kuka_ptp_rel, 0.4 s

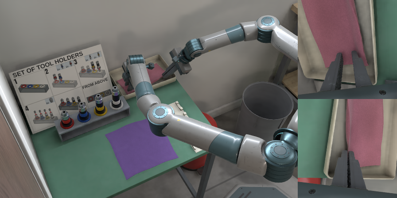R joints 88 17 -102 77 -109 53 -8, 799 1 29, 44 24 -86, 88 -28 38, 2. L joints 81 21 -82 52 -105 69 -75, 874 189 25, 33 -10 -94, -90 28 -35, 21. Torso joints 667. Base. Camera -51 960 1366, 46 -45 -77, -70 -72 1

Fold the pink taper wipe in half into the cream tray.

R: PTP_REL {A1 0.24, A2 0.09, A3 0.10, A4 0.22, A5 0.14, A6 0.20, A7 0.02}
R: GRIP(22.5)
L: PTP_REL {A1 0.49, A2 0.30, A3 0.08, A4 0.64, A5 0.11, A6 0.57, A7 0.28}
L: GRIP(22.4)
